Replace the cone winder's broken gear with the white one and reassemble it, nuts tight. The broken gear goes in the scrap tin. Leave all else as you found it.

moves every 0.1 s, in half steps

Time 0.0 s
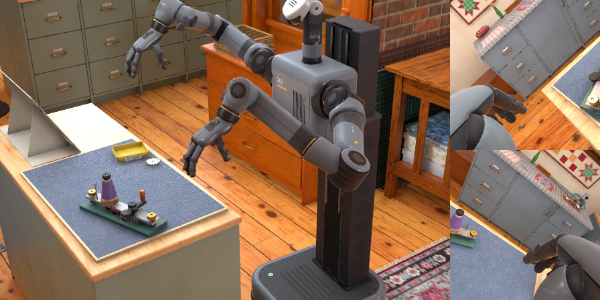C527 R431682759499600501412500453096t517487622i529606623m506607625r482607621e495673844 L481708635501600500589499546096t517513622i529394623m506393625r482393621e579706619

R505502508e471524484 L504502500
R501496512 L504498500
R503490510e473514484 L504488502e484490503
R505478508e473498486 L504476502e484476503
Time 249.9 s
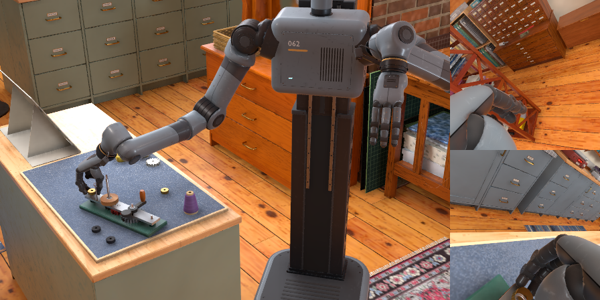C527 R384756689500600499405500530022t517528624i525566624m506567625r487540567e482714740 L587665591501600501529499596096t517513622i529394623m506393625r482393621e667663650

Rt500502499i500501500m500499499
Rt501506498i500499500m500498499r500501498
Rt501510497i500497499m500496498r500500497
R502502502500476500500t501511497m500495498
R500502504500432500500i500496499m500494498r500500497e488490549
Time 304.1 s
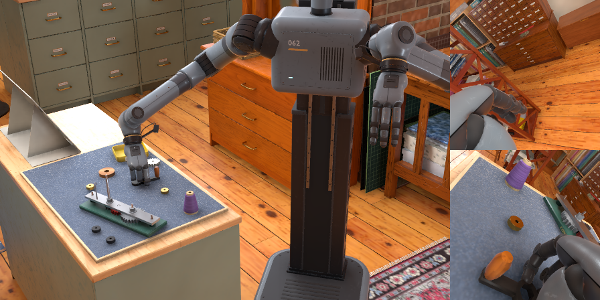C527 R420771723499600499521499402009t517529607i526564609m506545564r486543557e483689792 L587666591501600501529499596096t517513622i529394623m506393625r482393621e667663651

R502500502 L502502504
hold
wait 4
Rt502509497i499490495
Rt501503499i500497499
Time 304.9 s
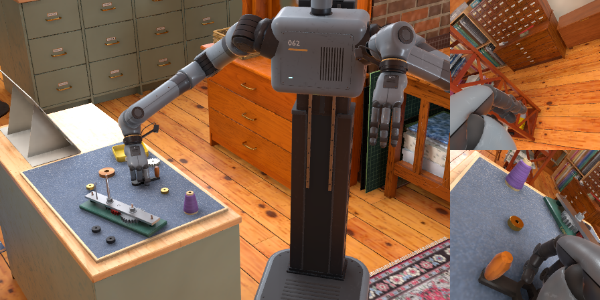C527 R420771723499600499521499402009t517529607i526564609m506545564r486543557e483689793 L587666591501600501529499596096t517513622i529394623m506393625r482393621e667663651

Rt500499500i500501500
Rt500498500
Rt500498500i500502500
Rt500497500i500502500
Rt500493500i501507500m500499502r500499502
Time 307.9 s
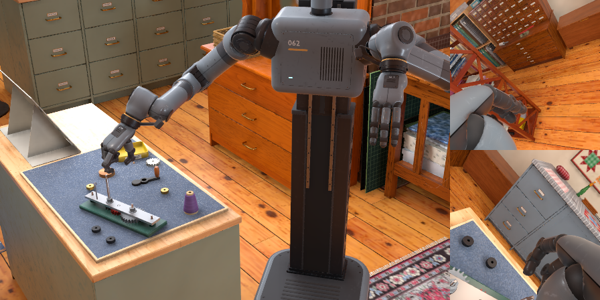C527 R410730676490599505428496431029t517515608i527578609m506543575r487540566e472697773 L587666591501600501529499596096t517513622i529394623m506393625r482393621e667663651

R496568470502520504500
R502582494
R502586504
R502578504
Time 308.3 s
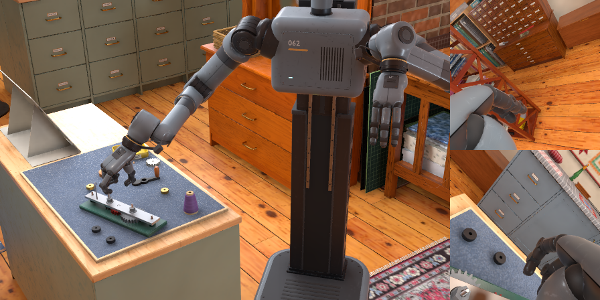C527 R408748671489599508419496441029t517515608i527578609m506543575r487540566e474703766 L587666591501600501529499596096t517513622i529394623m506393625r482393621e667663651

R502560502
R502542502
R502522504
hold
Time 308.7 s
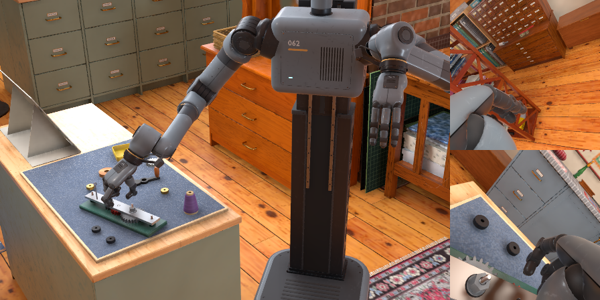C527 R408757671489599508419496441029t517515608i527578609m506543575r487540566e476705765 L587666591501600501529499596096t517513622i529394623m506393625r482393621e667663651

hold
hold
R502514504e490502479
R502526506500500502500
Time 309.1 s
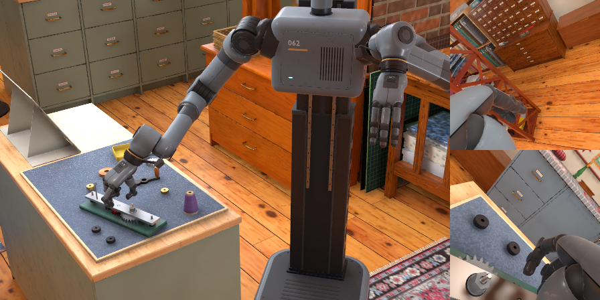C527 R408757671489599508419496441029t517515608i527578609m506543575r487540566e476705765 L587666591501600501529499596096t517513622i529394623m506393625r482393621e667663651

R500528506
R502524504
R502516502
hold
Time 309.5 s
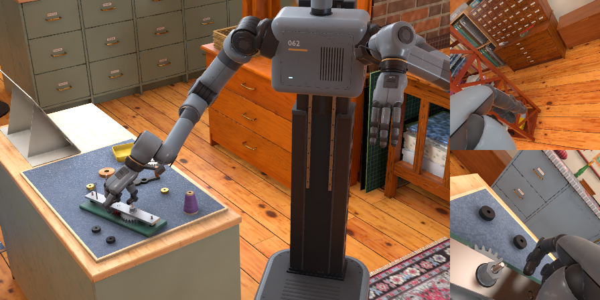C527 R408763671488599508419495441029t517515608i527578609m506543575r487540566e477706764 L587666591501600501529499596096t517513622i529394623m506393625r482393621e667663651

hold
Rt501503500i500498500
Rt501505500i500495500
hold
Rt500504500i500495500
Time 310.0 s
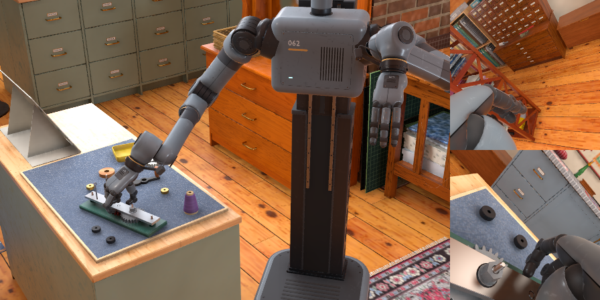C527 R408763671488599508419495441024t518519608i526574609m506543575r487540566e477706764 L587666591501600501529499596096t517513622i529394623m506393625r482393621e667663651

Rt500503500i500495500
Ri500495500
Rt500502499i500495498
Rt501513496i499486494m500500497r500500498
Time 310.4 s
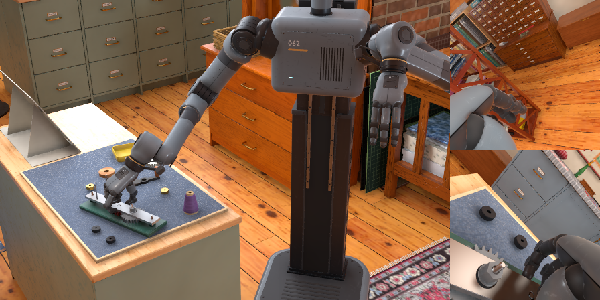C527 R408763671488599508419495441020t517520608i526571609m506543575r487540566e477706764 L587666591501600501529499596096t517513622i529394623m506393625r482393621e667663651

Rt502524491i498478487r500500497
Rt503526490i498476486m500500497
Rt504527489i498475486m500500497r500500497
Rt505527490m500500497r500500497
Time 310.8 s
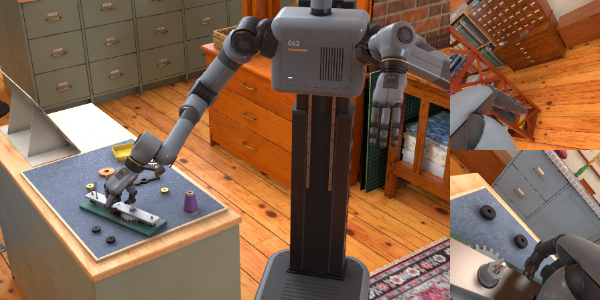C527 R408763671488599508419495441017t516522607i526569608m506544571r487540563e477706764 L587666591501600501529499596096t517513622i529394623m506393625r482393621e667664651

Rm500500497
Rm500500497r500500497
hold
Rm500500497r500501497
hold
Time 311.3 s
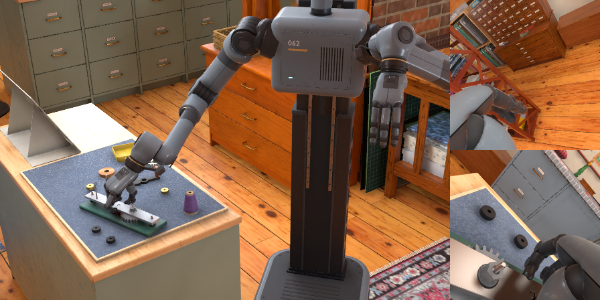C527 R408763671488599508419495441017t516523607i526569608m506544566r487541558e477706764 L587666591501600501529499596096t517513622i529394623m506393625r482393621e667663651

R502498504t505527489m500500497r500501498
hold
R500498504
Rm500501499r500501499
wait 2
